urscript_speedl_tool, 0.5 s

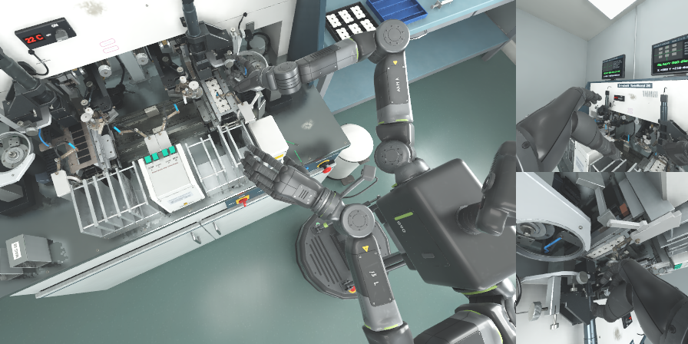R -65 739 634, -68 -5 73, -43 84 -34, 27, tips 15 18 124, 15 76 125, 6 43 74, -10 40 66, -22 38 59. L 45 572 245, -51 42 76, 73 67 12, 96, tips 15 12 123, 21 -106 124, 4 -106 125, -13 -107 122, -28 -104 102. Camera 1848, 3 94 34, 100 -3 0

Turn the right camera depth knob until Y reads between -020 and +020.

speedl(in_tool([0.014, 0.004, -0.002, 0.02, 0.01, -0.02]), a=5) # right
rq_move(184) # right
set_thumb([0.000, 0.000, 0.000]) # right
set_index([0.000, 0.000, 0.000]) # right
set_middle([0.000, 0.000, 0.000]) # right
set_ring([0.000, 0.000, 0.000]) # right
set_little([0.000, 0.000, 0.000]) # right
speedl(in_tool([0.002, -0.001, 0.003, -0.01, -0.01, 0.02]), a=5) # left
rq_move(0) # left
set_thumb([0.000, 0.000, 0.000]) # left
set_index([0.000, 0.000, 0.000]) # left
set_middle([0.000, 0.000, 0.000]) # left
set_ring([0.000, 0.000, 0.000]) # left
set_little([0.000, 0.000, 0.000]) # left
